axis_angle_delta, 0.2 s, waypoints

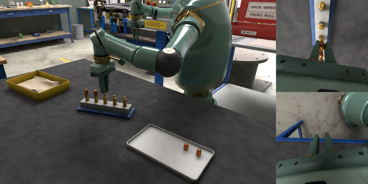R 420 -239 194, 1 0 -100, -94 35 -1, 16. L 458 412 107, 1 1 -100, 34 94 1, 15. Base. Camera 204 1190 486, 13 -89 -44, -99 -14 0

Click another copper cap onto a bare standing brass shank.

right position: 0.0 0.0 0.0
left position: 0.0 -0.2 -0.4; rotation: 0.36 0.37 -0.86 0.4; gripper: 0.0
base: 0.0 0.0 -0.1
